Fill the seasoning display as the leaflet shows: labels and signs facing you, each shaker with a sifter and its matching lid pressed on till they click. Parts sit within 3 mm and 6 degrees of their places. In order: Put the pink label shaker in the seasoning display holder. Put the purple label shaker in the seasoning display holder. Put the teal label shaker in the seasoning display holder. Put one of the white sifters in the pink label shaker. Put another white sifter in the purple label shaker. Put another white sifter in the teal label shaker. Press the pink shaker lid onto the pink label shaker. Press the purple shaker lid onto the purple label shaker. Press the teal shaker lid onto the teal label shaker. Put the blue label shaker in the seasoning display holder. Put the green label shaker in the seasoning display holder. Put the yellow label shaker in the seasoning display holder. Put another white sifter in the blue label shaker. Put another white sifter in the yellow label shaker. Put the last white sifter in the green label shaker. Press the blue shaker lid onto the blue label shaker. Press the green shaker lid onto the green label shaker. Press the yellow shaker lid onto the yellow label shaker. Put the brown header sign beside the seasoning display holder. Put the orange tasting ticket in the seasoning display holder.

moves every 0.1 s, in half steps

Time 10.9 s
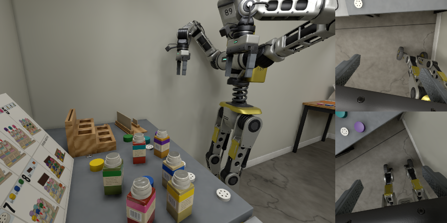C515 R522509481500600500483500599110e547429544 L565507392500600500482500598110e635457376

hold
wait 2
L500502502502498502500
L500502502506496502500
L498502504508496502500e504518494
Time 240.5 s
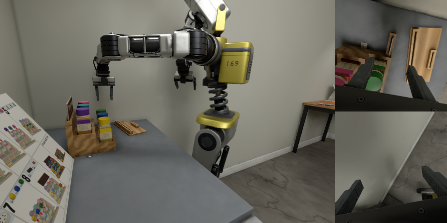C515 R535531509525576560593500462110e538425506 L414548464500600500590500544061e450486402

done
